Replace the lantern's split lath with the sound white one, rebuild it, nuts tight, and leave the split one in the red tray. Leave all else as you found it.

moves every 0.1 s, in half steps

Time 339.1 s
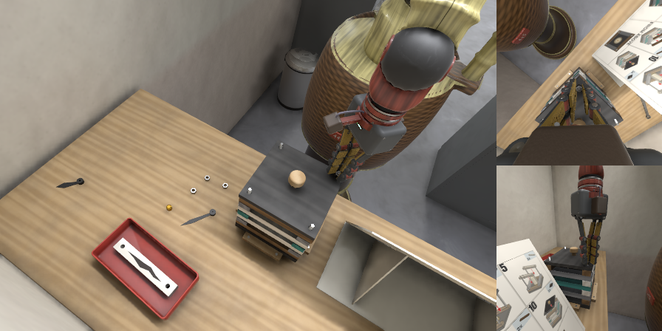C556 R557621337500600500518500402012e584466390

R499498504500620500500
R499498504500622500500
R501498504502622500500
R501498504502622500500
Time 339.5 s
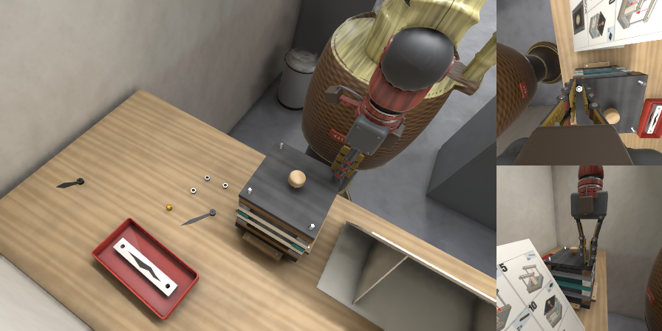C556 R556621337500600500436500423012e584466390

R501498504500622500500
R501498504500622500500
R501498504500622500500
R501498504502622500500
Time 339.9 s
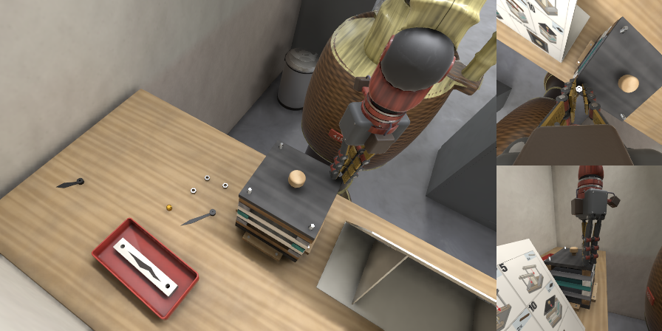C556 R556621337500600500400500499012e584466390

R501498504500622500500
R501498504500622500500
R501498504500622500500
R501498504500622500500
